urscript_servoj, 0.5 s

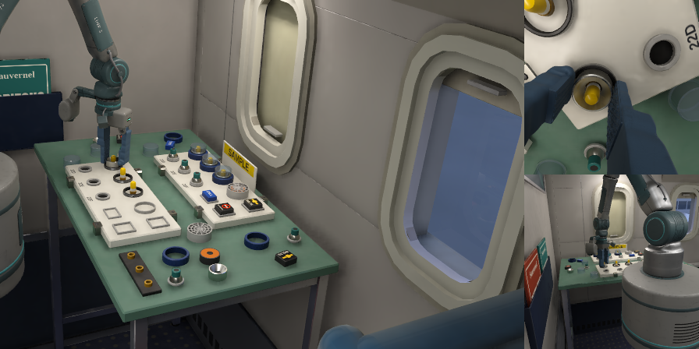R joints -23 33 124 4 24 -27, 427 172 45, -3 2 -100, -72 69 3, 38. Torso joints 159. Base. Camera -18 -1403 755, 47 78 -41, 88 -47 9
servoj([-0.3931, 0.5736, 2.1712, 0.0641, 0.4142, -0.4699])
rq_move(148)
set_torso([0.159])
set_base([0.000, 0.000, 0.0000])

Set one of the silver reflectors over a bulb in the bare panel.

servoj([-0.3933, 0.5811, 2.1701, 0.0636, 0.4073, -0.4690])
rq_move(105)
set_base([0.000, 0.000, 0.0001])
